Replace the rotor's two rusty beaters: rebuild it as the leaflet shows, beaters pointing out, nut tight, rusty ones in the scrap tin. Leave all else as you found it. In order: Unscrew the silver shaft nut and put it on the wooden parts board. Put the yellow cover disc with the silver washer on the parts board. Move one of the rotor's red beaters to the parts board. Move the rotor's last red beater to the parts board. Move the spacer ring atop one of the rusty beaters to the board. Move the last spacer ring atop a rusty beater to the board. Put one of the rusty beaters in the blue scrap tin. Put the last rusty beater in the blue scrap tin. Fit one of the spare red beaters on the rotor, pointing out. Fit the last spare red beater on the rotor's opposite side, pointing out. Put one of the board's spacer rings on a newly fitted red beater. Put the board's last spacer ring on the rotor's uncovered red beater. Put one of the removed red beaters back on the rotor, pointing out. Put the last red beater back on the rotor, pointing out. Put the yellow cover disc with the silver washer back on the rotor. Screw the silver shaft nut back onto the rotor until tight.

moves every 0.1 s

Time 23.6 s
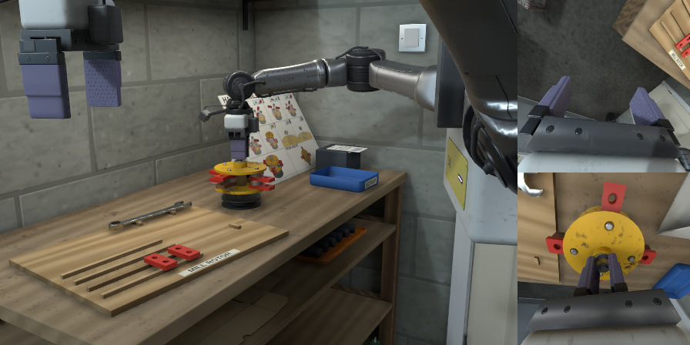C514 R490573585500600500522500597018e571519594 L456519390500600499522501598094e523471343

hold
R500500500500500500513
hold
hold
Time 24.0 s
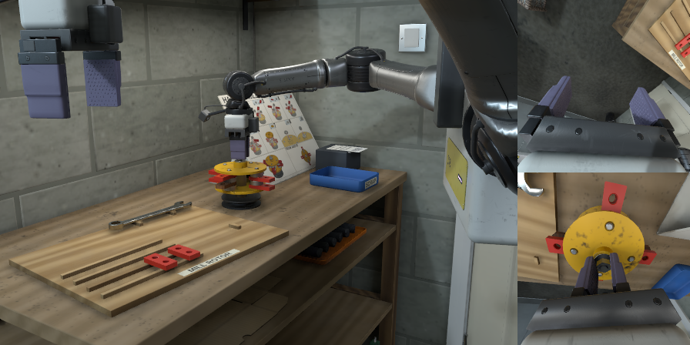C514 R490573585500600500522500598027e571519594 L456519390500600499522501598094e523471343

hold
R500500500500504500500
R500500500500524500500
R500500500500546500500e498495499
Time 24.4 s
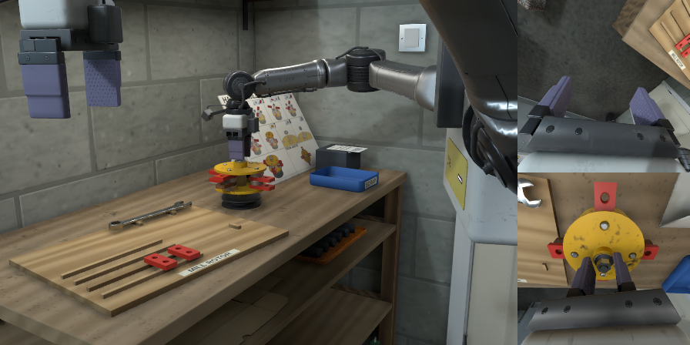C514 R490573585500600500544500590031e571519594 L456519390500600499522501598094e523471343

R500500500500558500500
R499500500501560500500
R500500500501559500500
R500500500500559501500
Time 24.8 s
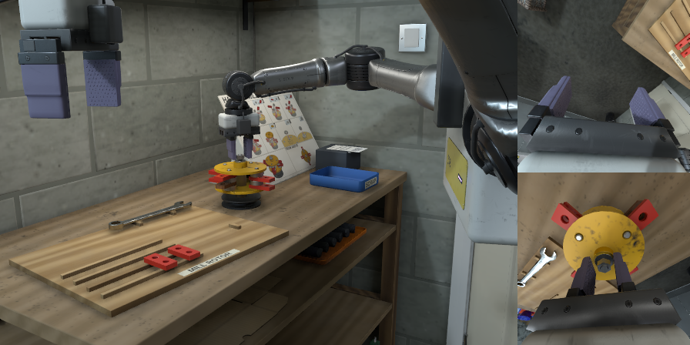C514 R490573585501600501597499524031e571518593 L456519390500600499522501598094e523471343

R500500500500560501500e502497500
R500500500500559500500
R500499500500559500500
R500500500500560500500e501498500
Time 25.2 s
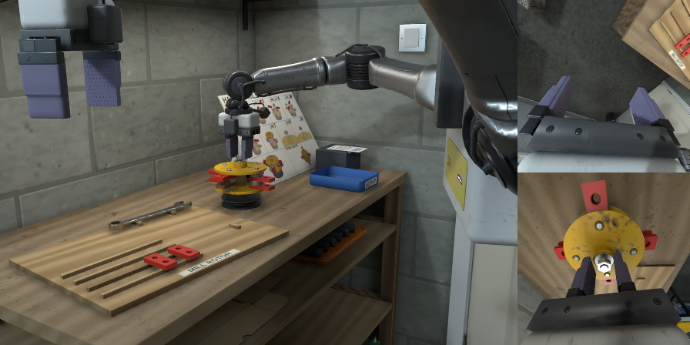C514 R490573586500600500581500441031e571517593 L456519390500600499522501598094e523471343

R500501500501560500500
R500500500501559500500e499496499
R500500500500559501500
R500500500500559501500
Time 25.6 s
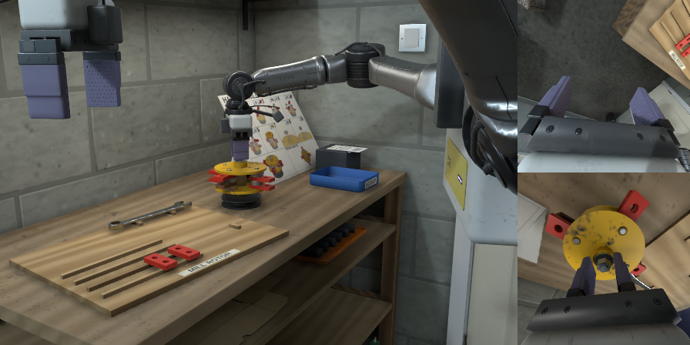C514 R490573586500600500507500400031e571516593 L456519390500600499522501598094e523471343

R500500500500559500500e499496499
R500500500500560500500
R500499500501560500500
R500500500501559500500
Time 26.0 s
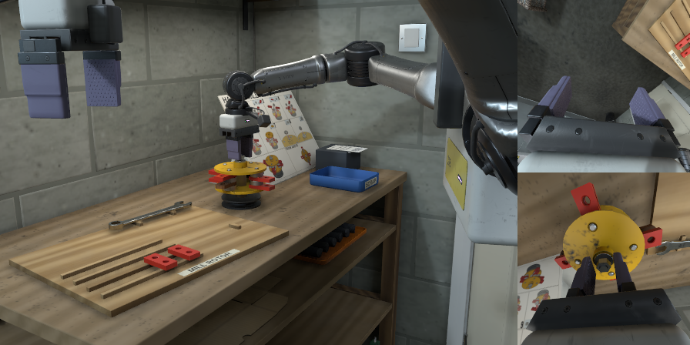C514 R490573585501600501428501431031e571515593 L456519390500600499522501598094e523471343

R500500500500559500500e500495499
R500500500500559501500
R500500500500559500500
R500501500500560500500
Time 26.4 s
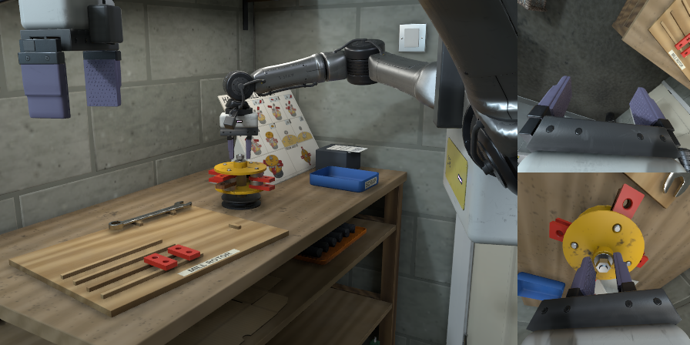C514 R490573585501600500401501510031e571514593 L456519390500600499522501598094e523471343

R500500500500560500500
R500500500501555500469e500495499
R500500500500535500500
R500499500500513500500
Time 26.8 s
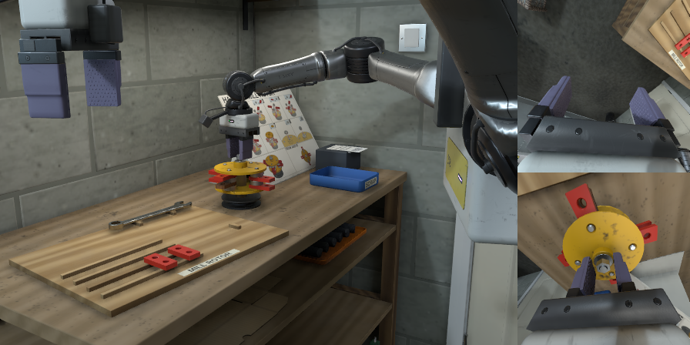C514 R490573585500600500427500568028e570513592 L456519390500600499522501598094e523471343

R500500500500502500500
hold
hold
R500500500500496500500
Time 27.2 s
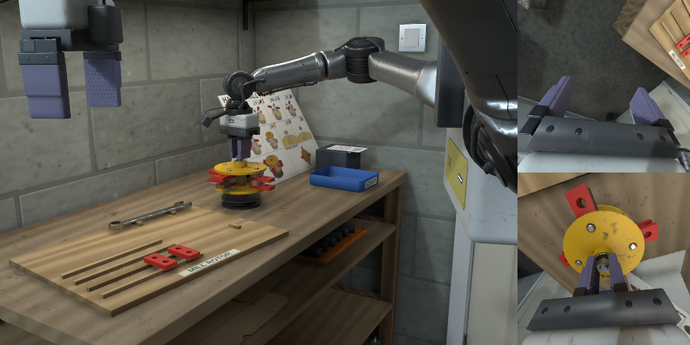C514 R490573585501600500426500568018e570513592 L456519390500600499522501598094e523471343

R500500500500476500500
R500500500500454500500
R500500500500443500500
R499500500500441500500e500501500
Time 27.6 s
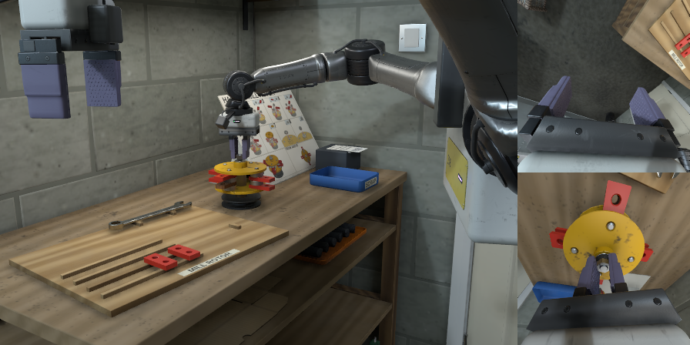C514 R490573585500600500400500508018e571514593 L456519390500600499522501598094e523471343

R499500500500440500500
R500500500500440500500
R500500500500441499500
R499500500500441499500e500501500
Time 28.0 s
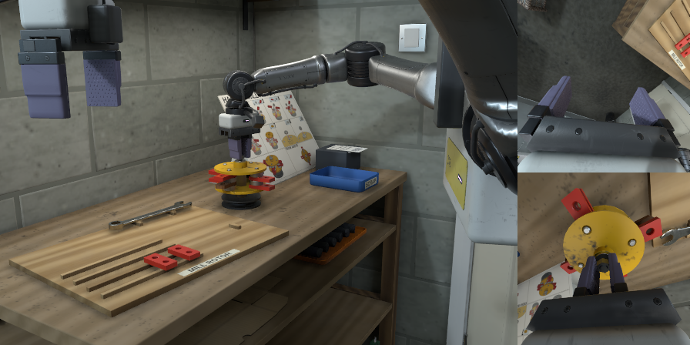C514 R491573585500600501422501437018e571515593 L456519390500600499522501598094e523471343

R499500500499441500500
R499500500499440500500
R499500500500440500500e500501500
R499500500500441500500
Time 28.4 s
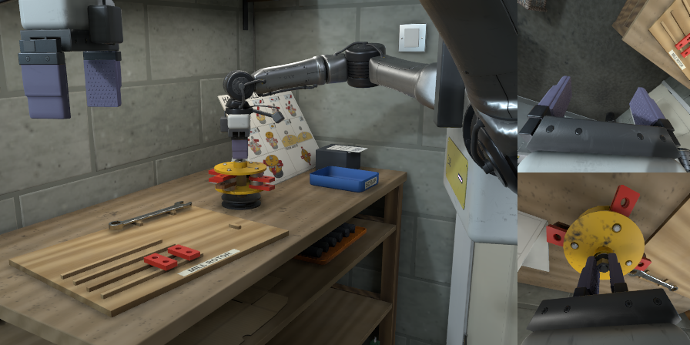C514 R491573585500600500498500400018e571516593 L456519390500600499522501598094e523471343

R499500500500441500500
R499500500500441500500
R499500500500440499500e500501500
R499500500500440499500
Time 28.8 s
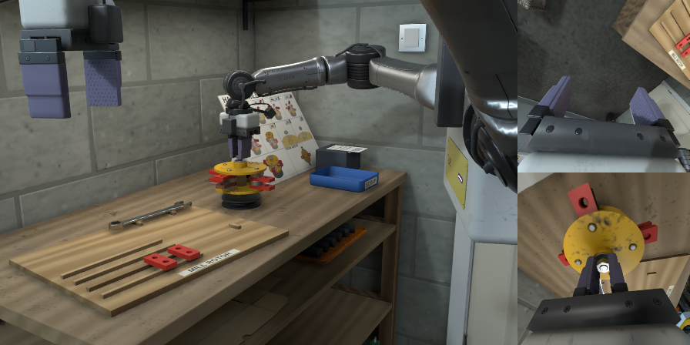C514 R491573585500600501582500443018e571517593 L456519390500600499522501598094e523470343

R499500500500441500500
R499500500499441500500e501501500
R499500500499440499500
R499500500500440500500
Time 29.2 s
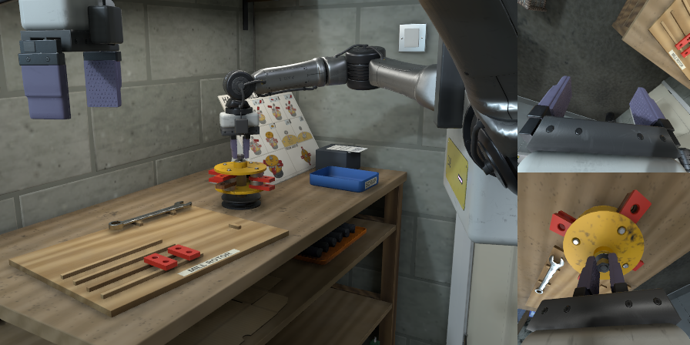C514 R490573585501600500596499527018e571517593 L456519390500600499522501598094e523471343

R499500500500441500500e500500500
R500500500500441500500
R500500500500441500500
R500500500500444499500
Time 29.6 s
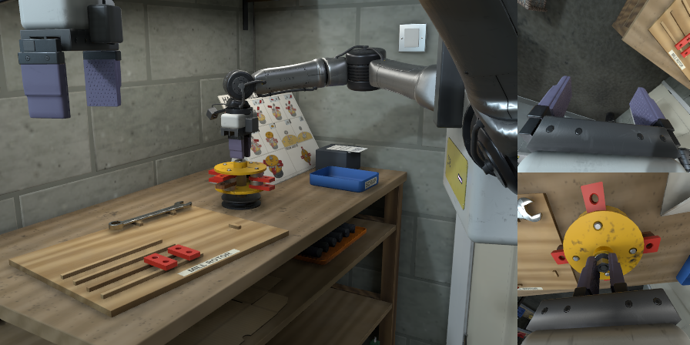C514 R490573585500600500543500590018e571518594 L456519390500600499522501598094e523471343

R500500500500464500500
R500500500500487500500
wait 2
R500500500500500500513
hold
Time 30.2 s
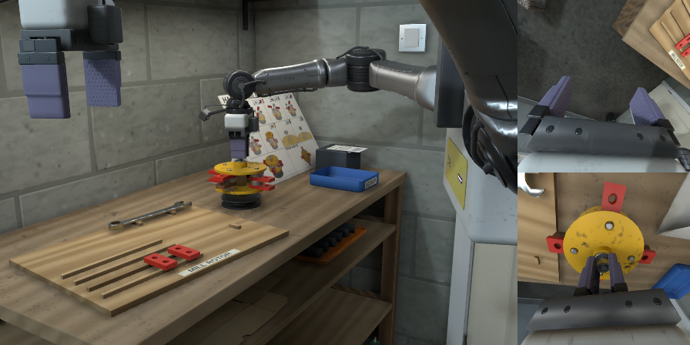C514 R490573585500600500522500597018e571519594 L456519390500600499522501598094e523471343

hold
hold
hold
hold
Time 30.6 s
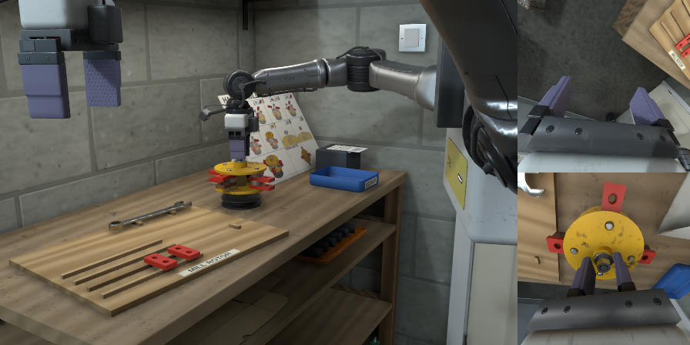C514 R490573585500600500522500597031e571519594 L456519390500600499522501598094e523471343

R500500500500512500500
R500500500500535500500e498496499
R500500500500551500500
R499500500500556500500
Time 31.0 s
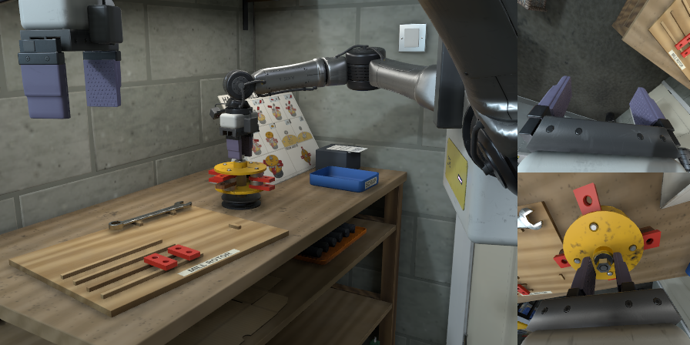C514 R490573586500600500569499572031e571518594 L456519390500600499522501598094e523471343

R500500500500557500500
R500500500500557500500e501497500
R500500500500557500500
R499500500501557501500
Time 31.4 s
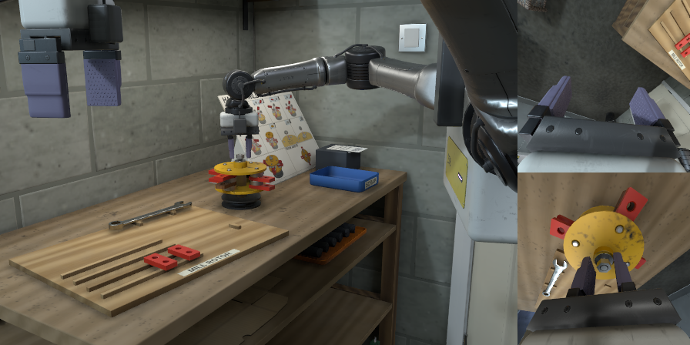C514 R490573586501600500600499508031e571517593 L456519390500600499522501598094e523470343

R500500500501557501500e499496499
R501500500500557500500
R500499500500557500500
R500500500500557500500
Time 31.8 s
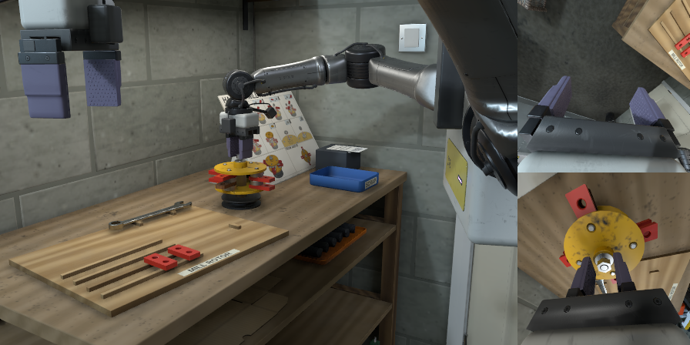C514 R490573586501600500565500424031e571516593 L456519390500600499522500598094e523471343

R500500500500557500500
R500500500500557500500e501497500
R500500500501557501500
R500500500501557501500
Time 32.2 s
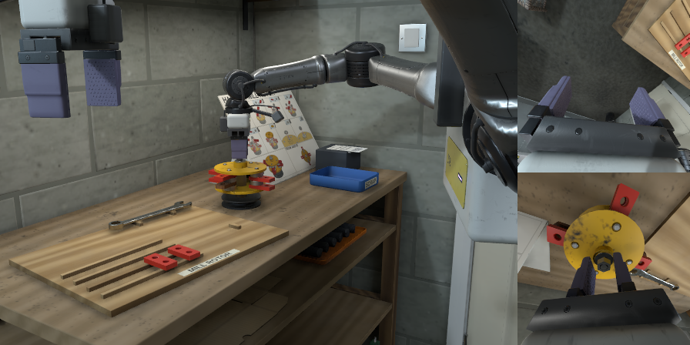C514 R490573586500600501487501401031e571516593 L456519390500600499522501598094e523470343

R500501500500557500500e500497499
R500500500500557500500
R500499500500557500500
R500500500500557500500
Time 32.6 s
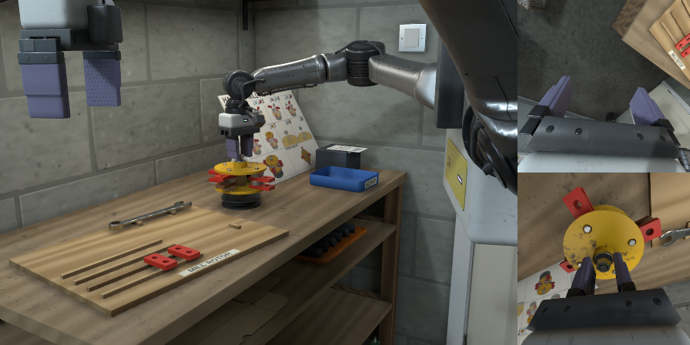C514 R490573586500600500417500444031e571515593 L456519390500600499522501598094e523471343

R500500500500545500469e499496499
R500500500500522500500
hold
R500501500500500500500
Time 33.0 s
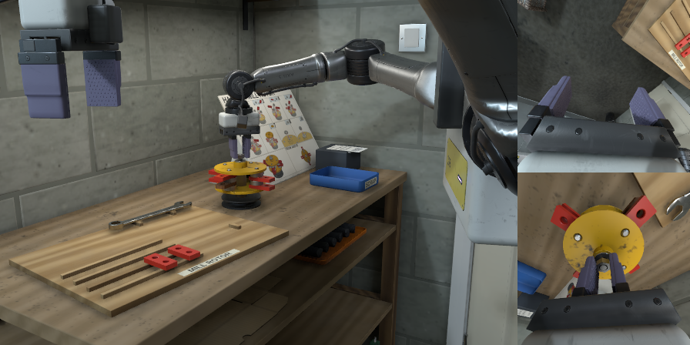C514 R490573586501600500404500471019e571514593 L456519390500600499522501598094e523471343

R500500500
hold
R500500500500488500500
R500500500500466500500
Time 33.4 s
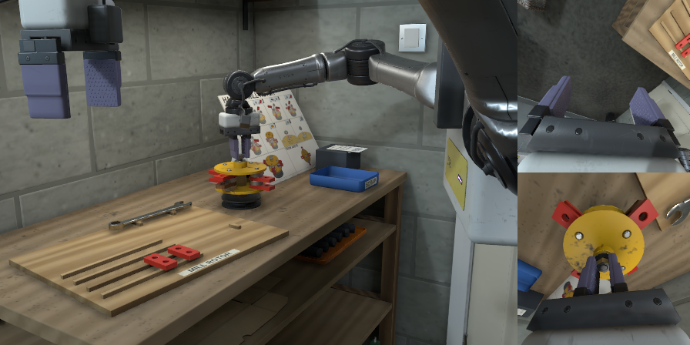C514 R490573586500600500409500459018e571514593 L456519390500600499522501598094e523471343

R500500500500450500500
R500500500500445500500
R500500500500445500500e499500500
R500500500500445500500
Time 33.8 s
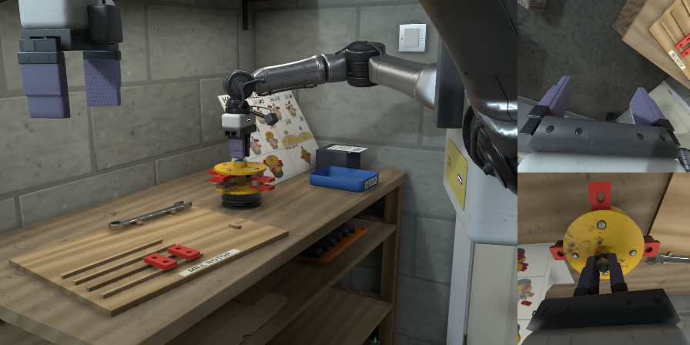C514 R490573586500600500466500406018e571515593 L456519390500600499522501598094e523471343

R500500500500444500500
R500500500500444500500
R500500500500445499500e500501500
R500500500500445499500
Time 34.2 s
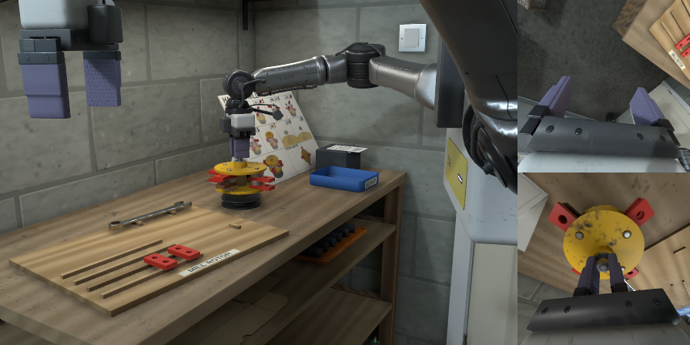C514 R490573585500600501545500411018e571516593 L456519390500600499522501598094e523471343

R500500500500444500500
R500500501500444500500e500500500
R500500501500445499500
R500500501500445499500
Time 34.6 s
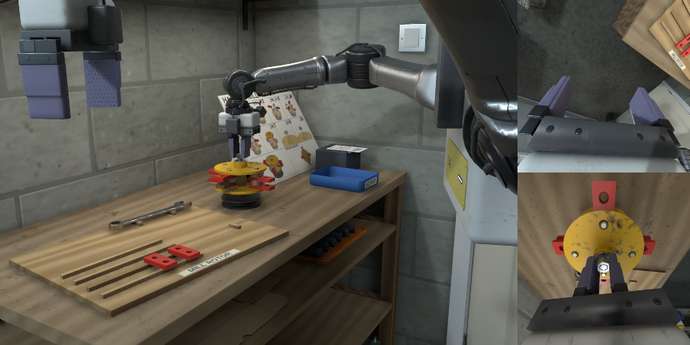C514 R490573585500600501596500472018e571517593 L456519390500600499522501598094e523471343

R500500501500444499500
R500500501500444500500
R499500501500445500500e500500500
R499500501500445499500
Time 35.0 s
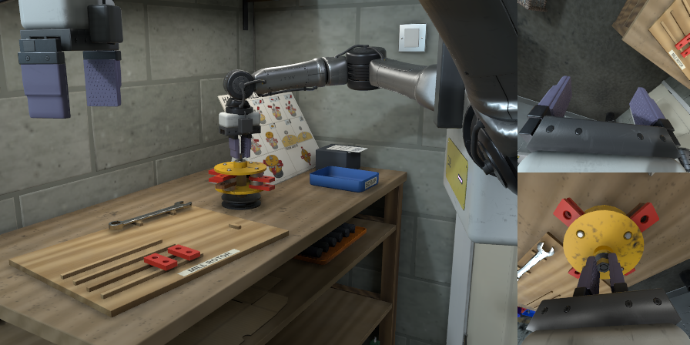C514 R491573585500600501586500551018e571518594 L456519390500600499522501598094e523471343

R499499501500444499500
R499497501500444500500
R499496501500457500500
R499496501500478500500
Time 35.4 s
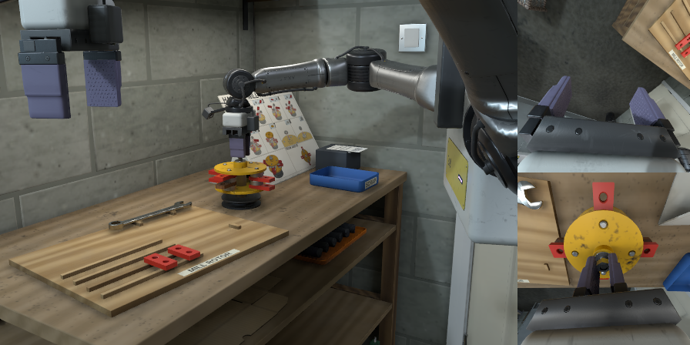C514 R490572586500600500534499594018e571519594 L456519390500600499522501598094e523471343

Re498495499
hold
hold
hold
R500494500
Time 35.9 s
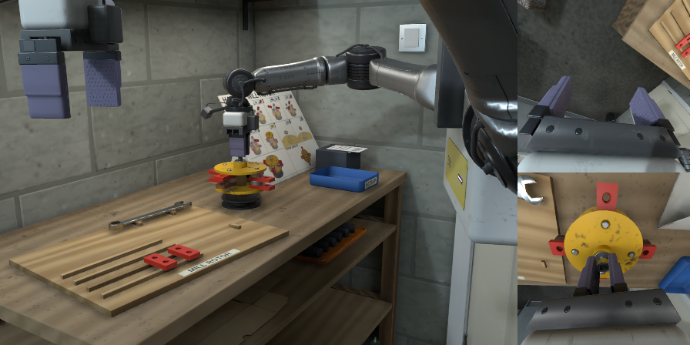C514 R490572586500600500532500595018e571517594 L456519390500600499522501598094e523471343

R499487499500502500500
R498482491500508500500
R496483481500516500500
R494493469500527500500
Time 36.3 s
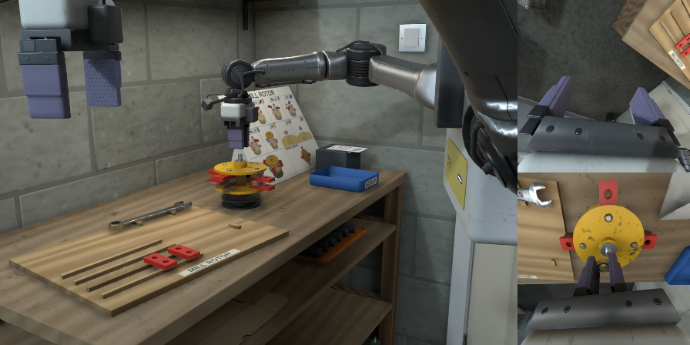C514 R490565582500600501543499590018e570515593 L456519390500600499522501598094e523471343

R491505460500537500500
R490515454500542500500
R491520452500543500500e479499490
R492525456500540500500e478500489
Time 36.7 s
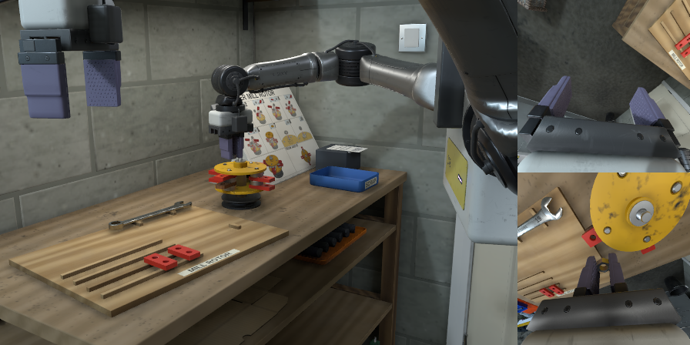C514 R486570563501600501586499552018e562515589 L456519390500600499522501598094e523471343

R492528461500536501500
R493532468499530501500
R495535475499523500500
R497536483500516500500
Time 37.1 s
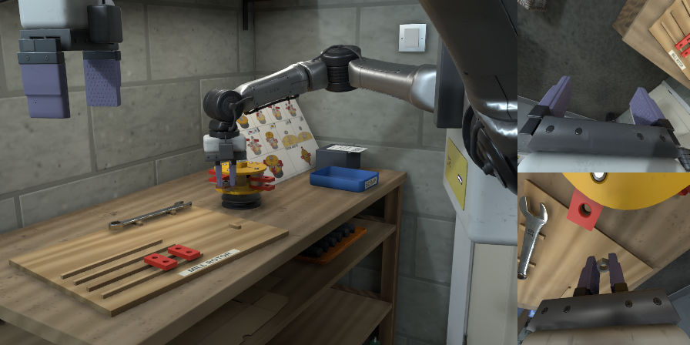C514 R483583549501600500600499509018e554518585 L456519390500600499522501598094e523471343

R498536490500510501500
R500533495
R501529499500501500500
R500521500e495507497
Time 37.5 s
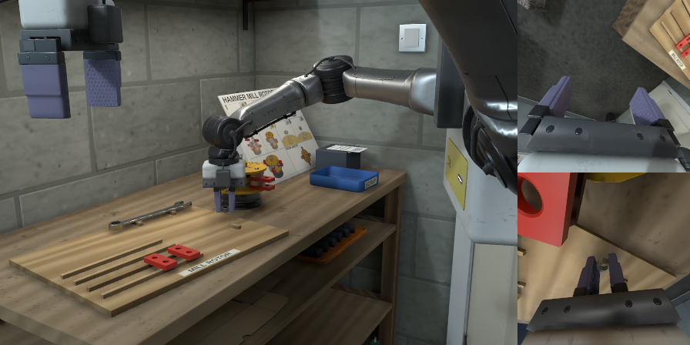C514 R483598546500600500600500500018e550525583 L456519390500600499522501598094e523471343

R500513501
R500506501
R500502500500500500514
hold
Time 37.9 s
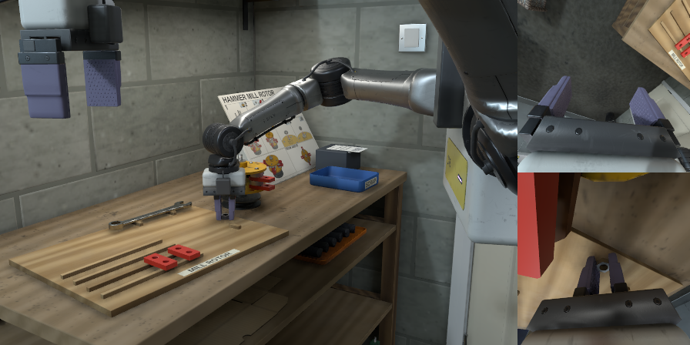C514 R483601546500600500600500500018e550525583 L456519390500600499522501598094e523471343

hold
hold
hold
hold
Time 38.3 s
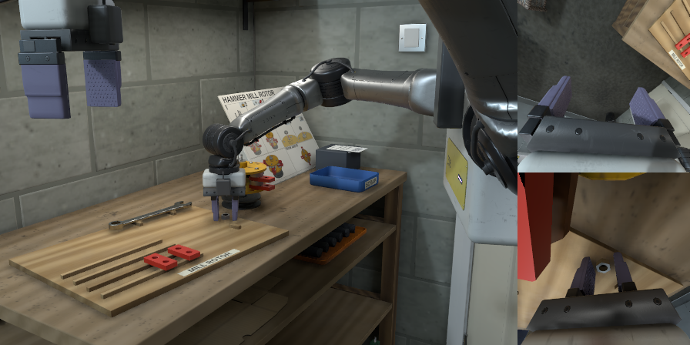C514 R483601546500600500600500500032e549526583 L456519390500600499522501598094e523471343

hold
hold
R500494500
R500485500500500500517
R500473501
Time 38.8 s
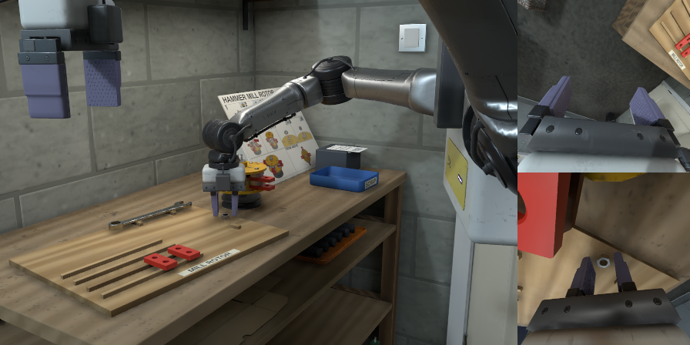C514 R483597546500600500600500500032e550524583 L456519390500600499522501598094e523471343

R500465503500501500500
R501459506
R502458511500502500500
R503459517500503500500e514481506
